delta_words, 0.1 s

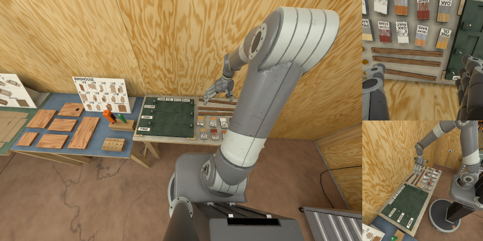R 255 645 544, 0 100 0, -100 0 1, 152, tips 0 -92 176, 30 90 178, 0 90 178, -30 90 178. Base. Camera 879, 0 87 50, 100 0 0

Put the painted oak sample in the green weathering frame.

R left 1 tipaway 0 B500500486
